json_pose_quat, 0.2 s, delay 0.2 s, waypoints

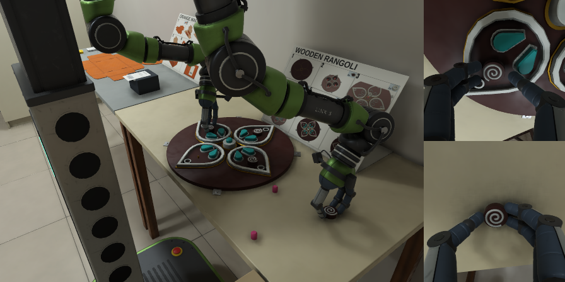R 366 -393 17, 0 0 -100, 99 -11 0, 29, tips 0 -23 145, 12 23 147, -12 23 146. L 343 119 43, 2 3 -100, -76 -64 -3, 39, tips 0 29 145, 12 -27 147, -12 -27 147. Base. Camera -180 -726 598, 45 72 -53, 83 -56 -5
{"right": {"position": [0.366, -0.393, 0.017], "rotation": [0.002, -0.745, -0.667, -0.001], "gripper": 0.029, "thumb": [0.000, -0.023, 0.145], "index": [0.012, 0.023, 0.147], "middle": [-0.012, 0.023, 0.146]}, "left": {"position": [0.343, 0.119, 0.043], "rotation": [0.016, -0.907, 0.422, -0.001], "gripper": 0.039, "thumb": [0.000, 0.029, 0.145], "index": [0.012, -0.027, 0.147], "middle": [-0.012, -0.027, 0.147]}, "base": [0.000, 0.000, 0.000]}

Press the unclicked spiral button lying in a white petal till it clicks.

{"right": {"position": [0.366, -0.394, 0.017], "gripper": 0.014, "thumb": [0.000, -0.018, 0.144], "index": [0.012, 0.018, 0.146], "middle": [-0.012, 0.018, 0.145]}, "left": {"position": [0.363, 0.135, 0.049], "gripper": 0.038, "thumb": [0.000, 0.028, 0.145]}, "base": [0.001, 0.001, -0.001]}
